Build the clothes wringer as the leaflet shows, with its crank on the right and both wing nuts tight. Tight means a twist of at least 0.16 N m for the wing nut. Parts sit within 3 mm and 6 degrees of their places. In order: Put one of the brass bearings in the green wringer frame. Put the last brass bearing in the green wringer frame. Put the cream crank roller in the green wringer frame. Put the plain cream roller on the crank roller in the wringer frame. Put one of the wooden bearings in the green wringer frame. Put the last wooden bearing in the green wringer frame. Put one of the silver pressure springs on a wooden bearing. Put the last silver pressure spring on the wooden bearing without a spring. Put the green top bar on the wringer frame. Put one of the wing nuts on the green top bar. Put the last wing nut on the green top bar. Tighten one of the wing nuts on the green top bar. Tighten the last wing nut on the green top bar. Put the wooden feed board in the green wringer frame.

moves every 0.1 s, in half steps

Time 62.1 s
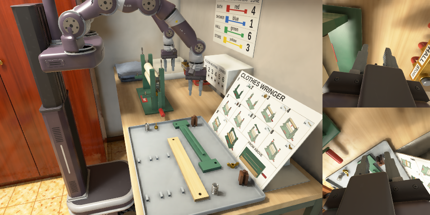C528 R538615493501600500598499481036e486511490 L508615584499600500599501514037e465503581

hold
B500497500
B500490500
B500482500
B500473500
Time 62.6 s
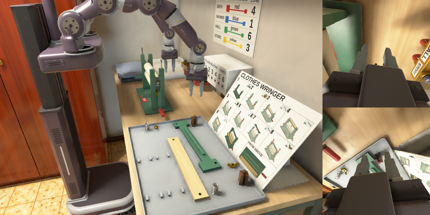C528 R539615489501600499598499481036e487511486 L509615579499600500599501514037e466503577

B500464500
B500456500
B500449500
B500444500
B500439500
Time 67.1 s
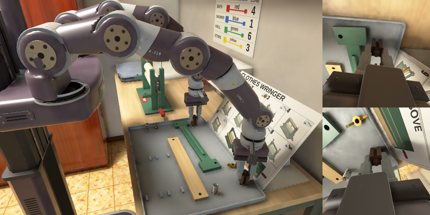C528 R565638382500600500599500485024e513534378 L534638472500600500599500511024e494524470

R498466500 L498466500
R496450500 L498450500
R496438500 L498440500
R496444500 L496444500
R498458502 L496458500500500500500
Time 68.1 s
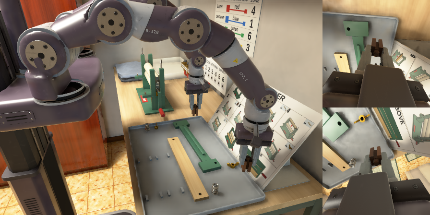C528 R564624382500600500599500484024e512520378 L534624472500600500599500510024e492511469

R461464527500520500500 L469458523500528500500
R443446542500530500500 L453438535500540500500
R431436552500534500500 L443424546500548500500
R426430556500538500500 L439418550500554502500
R424430556500540502500 L439418548500556502500
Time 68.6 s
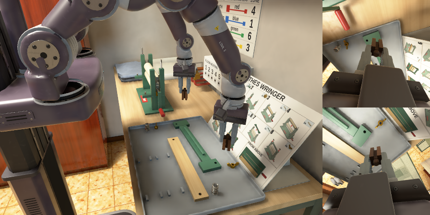C528 R548608394502600500589498455024e505499385 L522605483501600500595499468024e483492476

R426432556500540502500 L439418548502556502500
R425432554502538502500 L439418548502554502500
R425432554502538502500 L441416548502554504500
R425432554500540502500 L439416548500556504500
R426430556500540502500 L439416548500556502500
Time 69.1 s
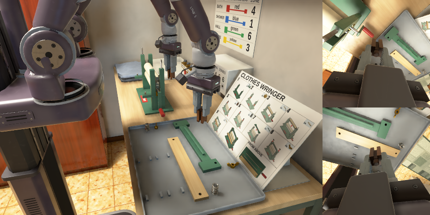C528 R529590409502600499568498426024e489480392 L506583495501600499567499426024e467472481

R426432556500540502500 L439418548502554502500
R425432554502540502500 L439418548502554502500
R425432554502540502500 L443420546502554502500
R427432554500540502500 L451432537502546502500
R429434552500538502500 L463448527500534504500
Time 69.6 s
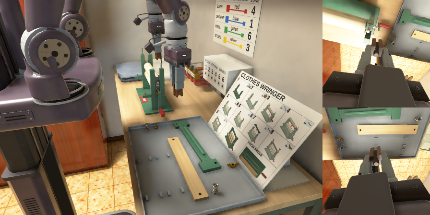C528 R509572424502600499536499407024e471466396 L492564507501600500527499404024e448459482

R441444544502532502500 L480472515500518502500
R455458533502524504500 L494490504
R474476517500514504500
hold
hold
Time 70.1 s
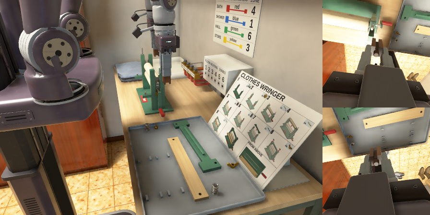C528 R501565430500600499522500402024e462461396 L491562508500600500522499402024e446458482

hold
hold
hold
hold
R498500496 L498496496
hold
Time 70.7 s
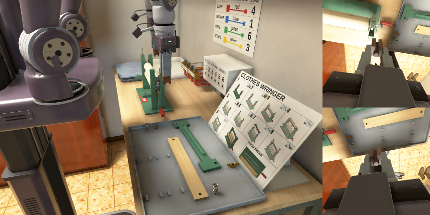C528 R501565430500600500522500403024e463461396 L491561508500600500522499402024e446457482

L498498496
hold
hold
B500502500
B500510500
B500520500
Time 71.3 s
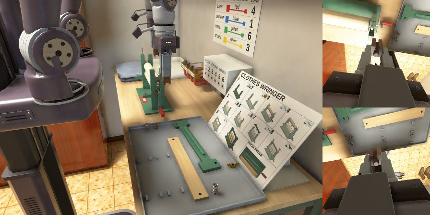C528 R501565430500600500522500403024e462461397 L491561508500600500522500402024e445457484

B501531499
R494498510 B501540499
B501548500
B501555500
B502561499
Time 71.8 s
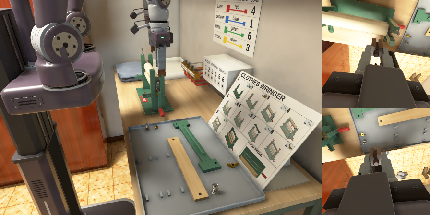C528 R497565450500600500522500402024e458461419 L487561528500600500522500402024e441457506

B502564499
B502564499
B501564499
B501562499
B501557499
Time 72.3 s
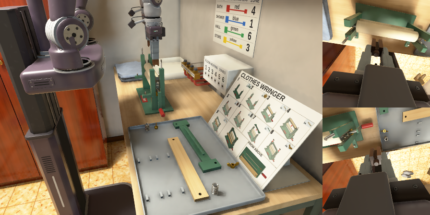C528 R491565484500600499522499402024e451461453 L481562562500600499522499402024e435457539

B501551500
B501543500
B501535499
B501525499
B501513500
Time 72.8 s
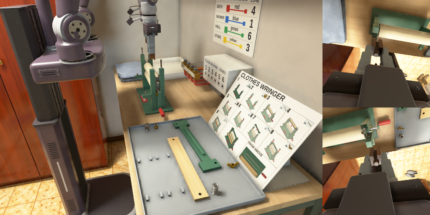C528 R486565507500600499521499402024e447461474 L476562585500600499521499402024e431457560

hold
hold
hold
hold
hold
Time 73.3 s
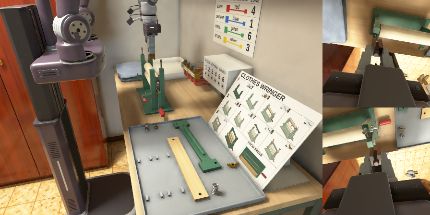C528 R486565508500600500521500402024e447461475 L476561586500600500521500402024e431457561

hold
hold
hold
hold
R508520506 L494526494
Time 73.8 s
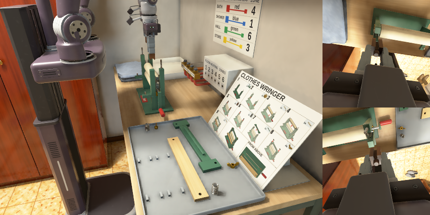C528 R486565508500600500522500402024e447461475 L476561587500600499521499402024e431457561

R516542518 L490556492
R523552523502498500500 L490570492
R523548523 L490564492
R512528512 L492536494502498500500
R500508502 L494508494
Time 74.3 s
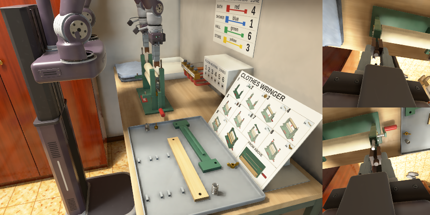C528 R491576514499600500522500403024e455469482 L474576586500600500522500402024e437463565

hold
hold
L498500500
R500502500
R498506500 L498502500
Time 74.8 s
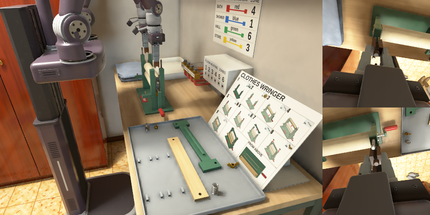C528 R491577514500600500522500403024e455469482 L474577585500600500522500403024e437463565

R496508500
R496514498 L494502498
R496522498 L494508498
R498532498 L496516498
R498540498 L498524498
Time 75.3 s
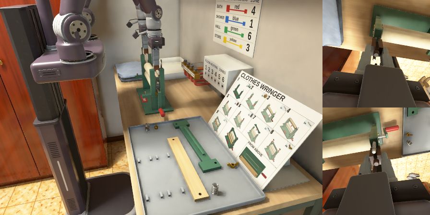C528 R490582514500600500522500403024e457472484 L473579585500600500522500403024e438464566

R498544498 L500532500
R498546498 L498538498
R498546498 L498542498
R498544496 L498546498
R498532496 L498546498
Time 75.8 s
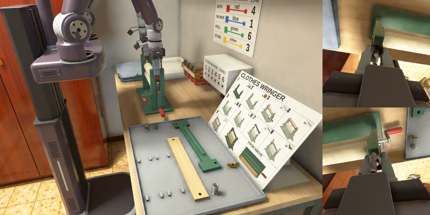C528 R491595514500600500522500403024e462479488 L473590585500600500522500403024e445471570

R498520498 L498540498
R498510498 L498530498
L500518498
hold
hold
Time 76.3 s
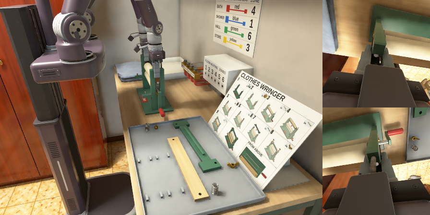C528 R491597514500600501522501403024e463481489 L473597585500600500522500403025e449476572

R496504498500500500517 L498504498498502500517
hold
hold
hold
R496500496 L498496498
R496484496 L498478498
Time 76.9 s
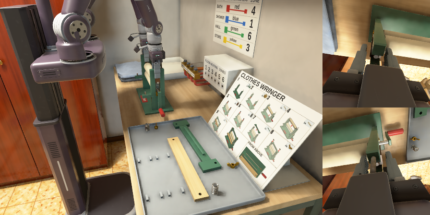C528 R491597514501600501522501402041e463481489 L473598585500600499521500402042e449476572

R496464496 L498456498
R496442494 L498434496
R494430488500500500493 L498418496500500500493
R485432468 L498404496
R476442445 L498400494500500500495
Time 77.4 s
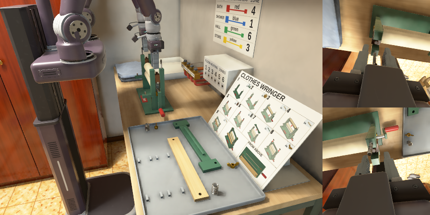C528 R490584512501600501522501403034e456471482 L473582585500600500521500402035e438464566

R470454425 L497408480
R471464409 L499424460
R489476400 L500452428
R511488398498500502503 L499480402
R527496395 L501494388
